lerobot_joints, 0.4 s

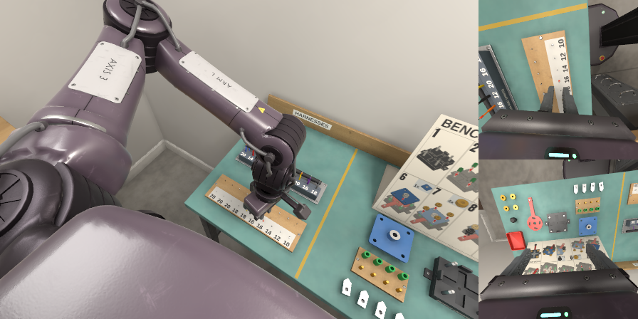R joints -25 140 23 98 -70 42 127, 482 -353 322, 0 0 -100, 0 100 0, 110. L joints 97 36 -118 123 -66 -8 -110, 348 125 64, 0 0 -100, -97 24 0, 17. Torso joints 821. Base. Head 35 54. Camera 114 41 642, 48 33 -81, 57 -82 0
{"right_j1.pos": -24.9, "right_j2.pos": 140.0, "right_j3.pos": 23.3, "right_j4.pos": 97.9, "right_j5.pos": -70.2, "right_j6.pos": 41.8, "right_j7.pos": 127.1, "right_grip.pos": 100, "left_j1.pos": 97.1, "left_j2.pos": 36.0, "left_j3.pos": -118.1, "left_j4.pos": 123.0, "left_j5.pos": -66.4, "left_j6.pos": -8.2, "left_j7.pos": -110.2, "left_grip.pos": 15, "t1.pos": 820.7, "forward.pos": 0.0, "left.pos": 0.0, "turn_left.pos": 0.0, "pan.pos": 34.9, "tilt.pos": 54.4}

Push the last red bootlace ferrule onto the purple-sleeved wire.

{"right_j1.pos": -24.8, "right_j2.pos": 139.9, "right_j3.pos": 23.3, "right_j4.pos": 98.1, "right_j5.pos": -70.2, "right_j6.pos": 41.7, "right_j7.pos": 127.2, "right_grip.pos": 100, "left_j1.pos": 92.0, "left_j2.pos": 34.6, "left_j3.pos": -120.9, "left_j4.pos": 119.2, "left_j5.pos": -62.6, "left_j6.pos": -12.8, "left_j7.pos": -113.1, "left_grip.pos": 15, "t1.pos": 820.8, "forward.pos": 0.1, "left.pos": 0.0, "turn_left.pos": 0.0, "pan.pos": 34.8, "tilt.pos": 54.4}
